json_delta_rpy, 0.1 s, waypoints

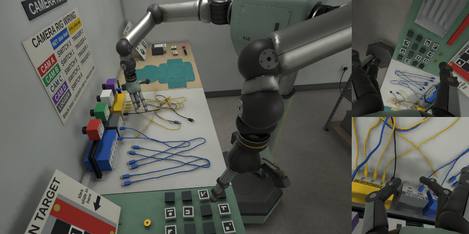R 480 -476 137, 1 1 -100, 26 96 1, 39, tips 0 -29 145, 23 101 130, 0 28 146, -23 101 131. L 645 279 334, 1 0 -100, 94 -33 1, 126, tips 0 76 145, 23 -102 129, 0 -74 147, -23 -102 129. Base. Camera 949 408 791, -51 -60 -62, -73 68 -5

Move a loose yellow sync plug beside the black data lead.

{"right": {"position": {"x": -2.5, "y": 41.8, "z": -7.8}, "rotation": {"roll": 0.0, "pitch": 0.0, "yaw": 8.4}, "thumb": {"thumb_x": 0.0, "thumb_y": -0.2, "thumb_z": -0.1}, "index": {"index_x": 0.0, "index_y": 0.6, "index_z": -0.7}, "middle": {"middle_x": 0.0, "middle_y": 0.2, "middle_z": -0.1}, "ring": {"ring_x": 0.0, "ring_y": 1.0, "ring_z": -0.5}}, "left": {"position": {"x": -0.8, "y": 0.2, "z": 0.7}, "rotation": {"roll": -0.1, "pitch": -0.1, "yaw": 0.0}, "thumb": {"thumb_x": 0.0, "thumb_y": 0.2, "thumb_z": -0.1}, "index": {"index_x": 0.0, "index_y": 0.3, "index_z": 0.7}, "ring": {"ring_x": 0.0, "ring_y": 0.3, "ring_z": 0.7}}}
